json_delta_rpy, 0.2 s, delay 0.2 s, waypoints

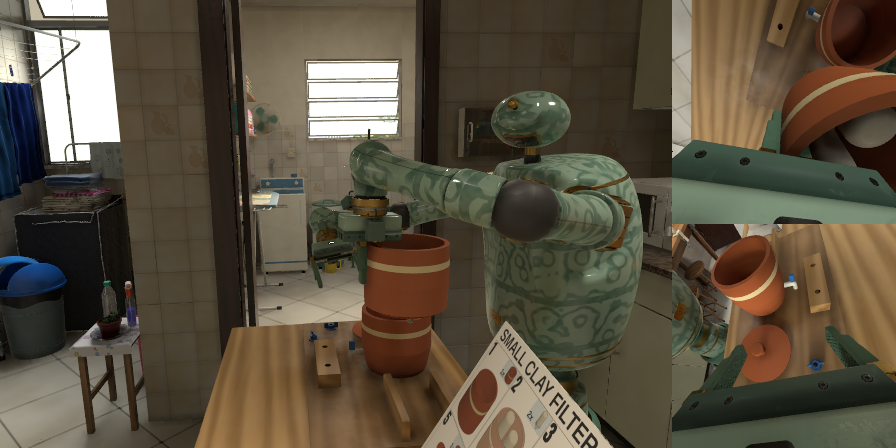R 526 -171 161, -20 72 -66, 98 13 -14, 110. L 510 224 282, 4 2 -100, -99 -15 -4, 10. Base. Camera 635 1065 540, -8 -98 -18, -100 8 -2

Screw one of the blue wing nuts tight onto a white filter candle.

{"right": {"position": {"x": 0.2, "y": -0.4, "z": -0.3}, "rotation": {"roll": -0.5, "pitch": -0.5, "yaw": 0.0}, "grip": 0.64}, "left": {"position": {"x": -20.5, "y": -63.1, "z": 69.6}, "rotation": {"roll": 0.0, "pitch": 1.2, "yaw": 8.3}, "grip": 0.00}, "base": {"forward": -0.5, "left": 0.3, "turn_left": 0.0}}
